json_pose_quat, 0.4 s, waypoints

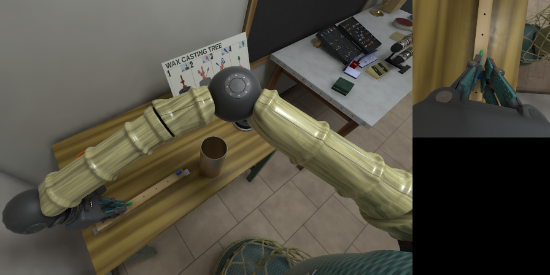R 671 246 72, -12 -39 -91, -96 29 0, 9. Base. Camera 414 147 707, 35 -40 -85, -69 -72 6
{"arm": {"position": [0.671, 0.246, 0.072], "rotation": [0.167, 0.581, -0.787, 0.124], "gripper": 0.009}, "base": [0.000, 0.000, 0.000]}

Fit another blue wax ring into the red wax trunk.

{"arm": {"position": [0.671, 0.246, 0.095], "rotation": [0.167, 0.582, -0.787, 0.123], "gripper": 0.007}}
